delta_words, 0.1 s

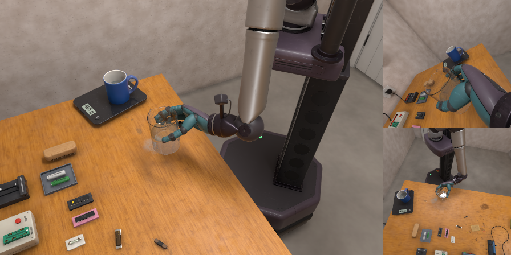R -75 663 631, -90 33 -29, -29 5 96, 72, tips 15 4 124, 21 90 125, 4 91 126, -13 91 122, -26 89 109. Camera 808, 0 72 69, 100 -1 0

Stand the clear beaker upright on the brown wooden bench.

R right 39 down 11 near 57 tipaway 2 ccw 4 tipleft 2 close 15t501535496i500480499m500488499r500495500l500500500
